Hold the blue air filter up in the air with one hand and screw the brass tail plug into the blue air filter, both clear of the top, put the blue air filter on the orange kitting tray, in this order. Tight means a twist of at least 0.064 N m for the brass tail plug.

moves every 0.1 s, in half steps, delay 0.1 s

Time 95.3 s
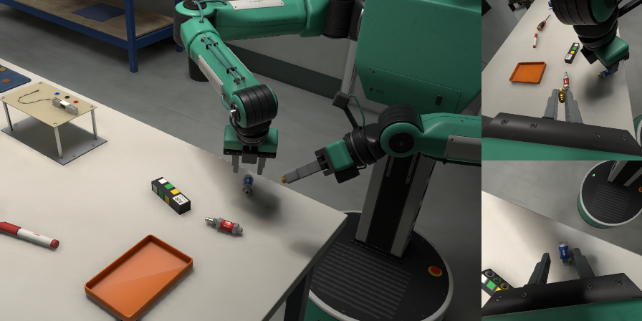C535 R513666479502594534600500495044e478605547 L529638437422561515547540579013e664602417

R506532501
R506534501
R502532502
R502526502
R502516502
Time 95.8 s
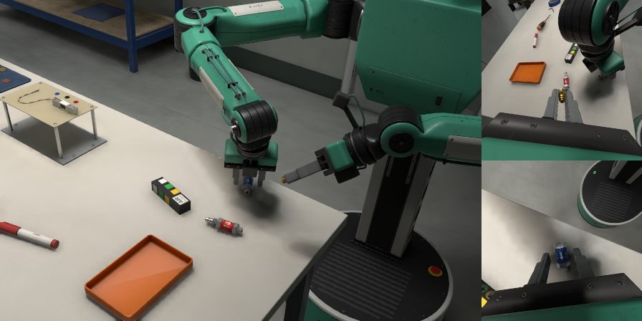C535 R514675479502594534600500495044e478609546 L529638437422561515547540579013e664602417

R502508502
hold
hold
hold
R500498500500500500460
R500498500502500500460
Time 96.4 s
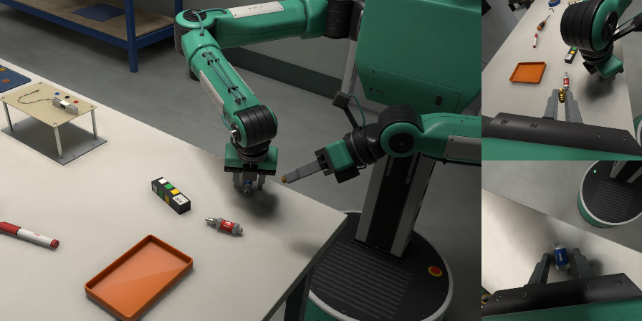C535 R514677479502594534600500495044e478610546 L529638437422561515547540579013e664602417

R502498502500500500462
hold
hold
hold
R502494502
R502484502
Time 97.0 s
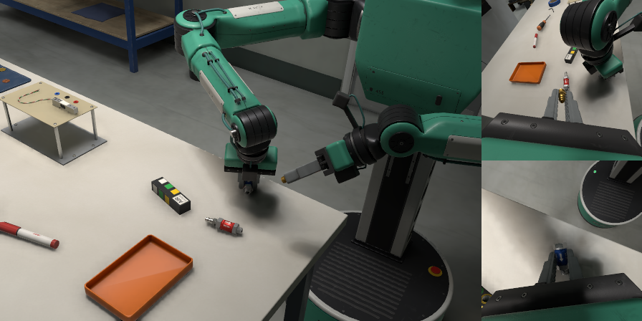C535 R514677479502594534600500495020e478610546 L529638437422561515547540579013e664602417

R501472496500506498500
R502462489497516497500
R502458479496532493500e498486502
R503460465493550487500e500494500
R502468452494564481500e500504500
